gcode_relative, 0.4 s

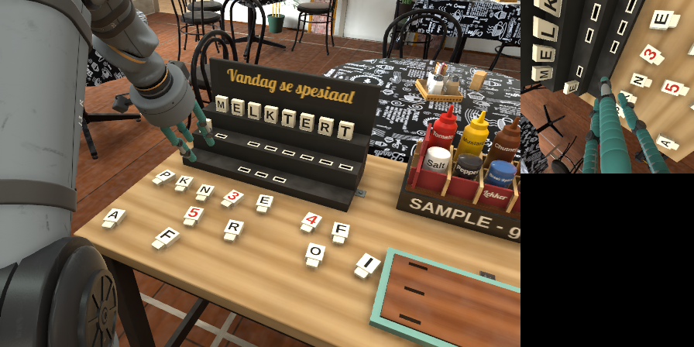R 712 166 98, 49 1 -87, -37 -90 -22, 45. Base. Camera 153 -252 511, 74 35 -58, 43 -90 1

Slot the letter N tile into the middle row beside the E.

G91 G1 X-38.5 Y-35.1 Z-33.9 A-0.3 B18.2 C2.6 S44.5
